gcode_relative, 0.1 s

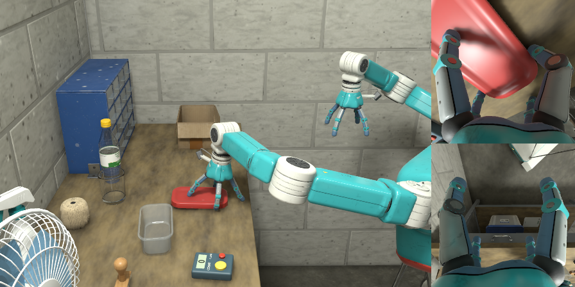R 418 8 161, 0 0 -100, 0 100 0, 126, tips 0 -73 123, 72 0 123, 0 72 123, -72 0 123. L 582 457 17, 11 8 -99, 73 -69 3, 93, tips 0 54 123, 79 0 120, 0 -52 123, -82 0 120. Camera -250 1271 744, 65 -63 -43, -70 -71 -1

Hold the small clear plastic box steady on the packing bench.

T2 G91 G1 X-0.5 Y-0.3 Z1.2 A0.0 B0.0 C0.0 S95.6
T2 M100 (thumb) 0.0 1.4 0.0
T2 M100 (middle) 0.0 -1.1 0.0
